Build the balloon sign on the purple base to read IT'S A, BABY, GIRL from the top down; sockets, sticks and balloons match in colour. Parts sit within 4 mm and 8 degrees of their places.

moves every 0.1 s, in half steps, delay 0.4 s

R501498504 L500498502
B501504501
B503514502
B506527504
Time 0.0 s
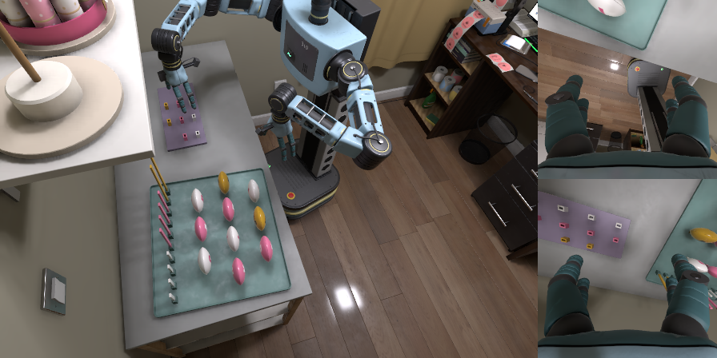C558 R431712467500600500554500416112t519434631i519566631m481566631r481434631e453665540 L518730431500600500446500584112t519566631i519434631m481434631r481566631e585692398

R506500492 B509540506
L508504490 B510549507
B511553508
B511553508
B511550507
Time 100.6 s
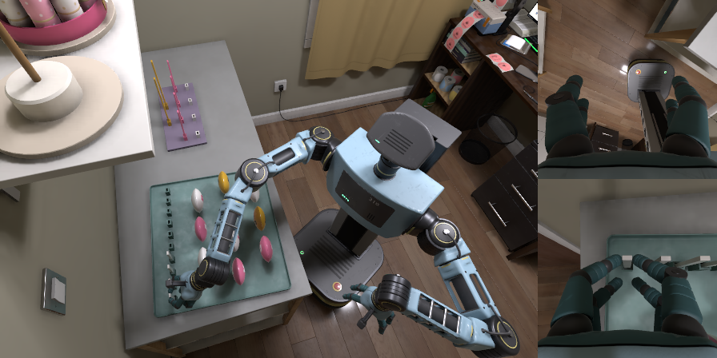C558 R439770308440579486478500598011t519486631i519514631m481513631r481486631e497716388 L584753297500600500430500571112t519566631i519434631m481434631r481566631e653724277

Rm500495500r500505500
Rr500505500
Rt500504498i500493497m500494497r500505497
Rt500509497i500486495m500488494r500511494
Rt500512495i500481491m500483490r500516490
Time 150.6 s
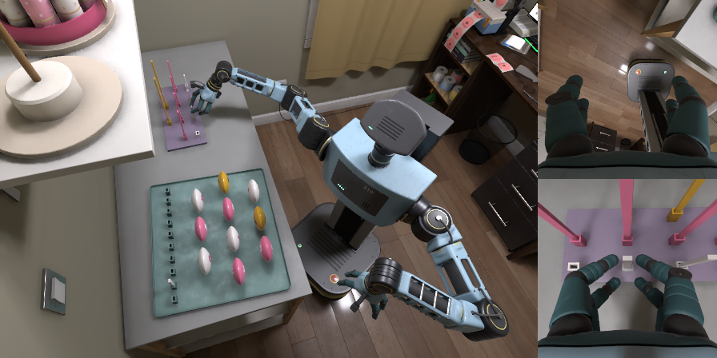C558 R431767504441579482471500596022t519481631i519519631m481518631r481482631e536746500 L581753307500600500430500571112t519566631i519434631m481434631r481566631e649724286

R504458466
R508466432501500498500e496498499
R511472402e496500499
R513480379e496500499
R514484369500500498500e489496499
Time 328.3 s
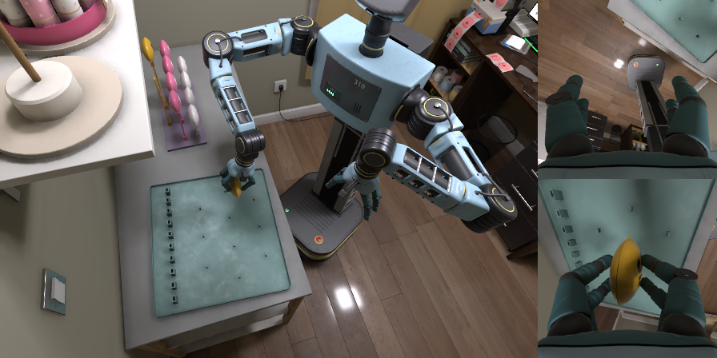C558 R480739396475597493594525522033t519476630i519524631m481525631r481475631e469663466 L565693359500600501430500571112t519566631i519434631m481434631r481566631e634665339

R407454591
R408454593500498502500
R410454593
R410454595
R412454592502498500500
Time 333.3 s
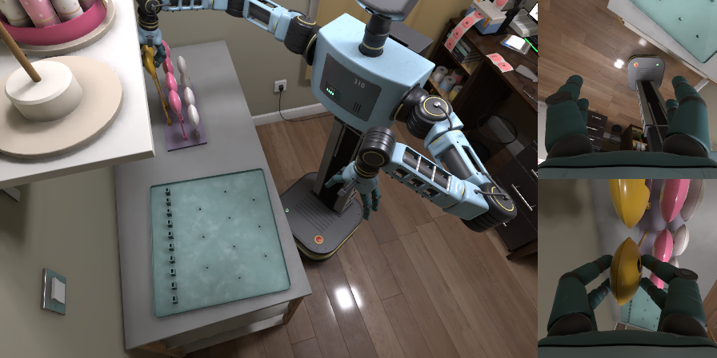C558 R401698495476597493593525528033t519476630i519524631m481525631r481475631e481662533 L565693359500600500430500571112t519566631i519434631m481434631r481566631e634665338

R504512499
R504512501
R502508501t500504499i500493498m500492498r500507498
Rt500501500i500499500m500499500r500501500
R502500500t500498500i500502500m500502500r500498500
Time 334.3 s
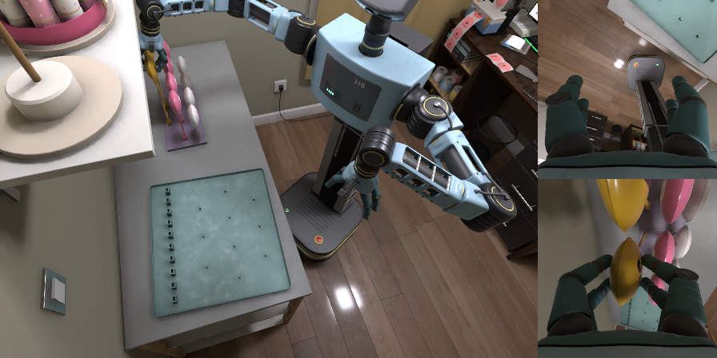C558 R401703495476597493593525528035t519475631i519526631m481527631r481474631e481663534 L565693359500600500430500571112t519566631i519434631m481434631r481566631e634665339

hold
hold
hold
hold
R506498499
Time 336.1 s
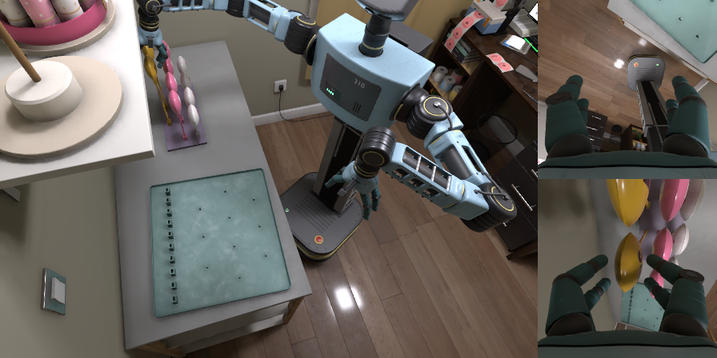C558 R402697494476597493593525528049t519467631i519532631m481533631r481467631e481662533 L565693359500600500430500571112t519566631i519434631m481434631r481566631e634665338

R618484536e567540551
R614492533e567538545
R602498528e566526539
R575502520e553508530
R549502513e533498518
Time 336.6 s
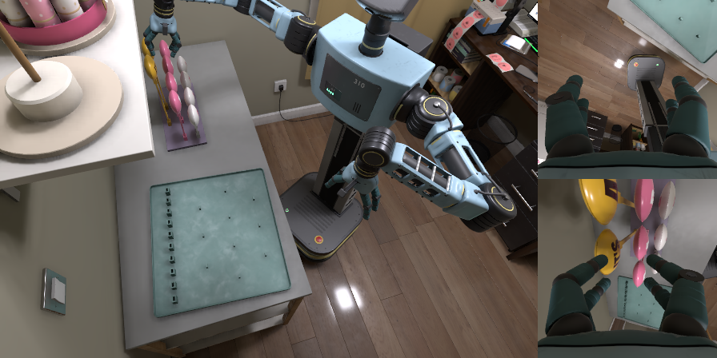C558 R417688499475596493592526528049t519467631i519532631m481533631r481467631e490665542 L565693360500600500430500571112t519566631i519434631m481434631r481566631e634665338

R526500506e519496512
hold
hold
hold
hold
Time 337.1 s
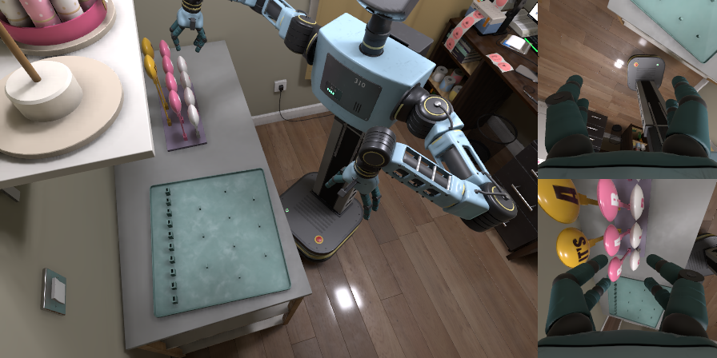C558 R436688505475596493592526528049t519467631i519532631m481533631r481467631e503671550 L565693359500600500430500571112t519566631i519434631m481434631r481566631e633665338

hold
hold
hold
hold
hold
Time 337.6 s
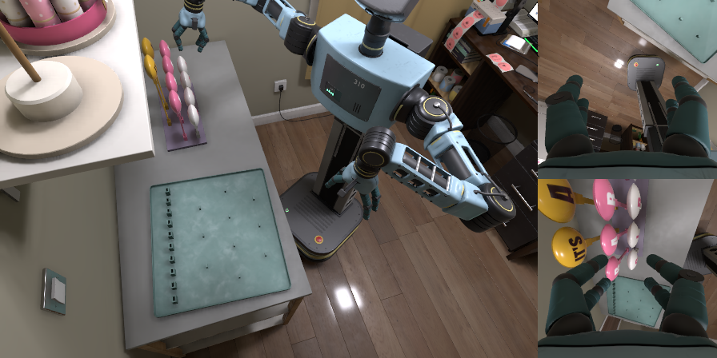C558 R438688505476597493593525528049t519467631i519532631m481533631r481467631e504670551 L565693359500600500430500571112t519566631i519434631m481434631r481566631e633665338

hold
hold
hold
hold
hold
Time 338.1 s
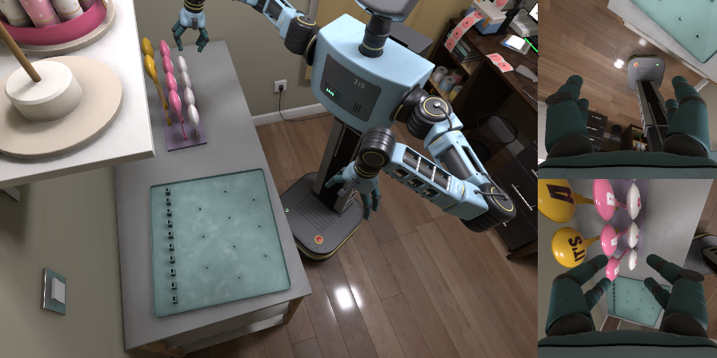C558 R438688505476597493593525528049t519467631i519532631m481533631r481467631e504670551 L565693359500600500430500571112t519566631i519434631m481434631r481566631e633665338

done
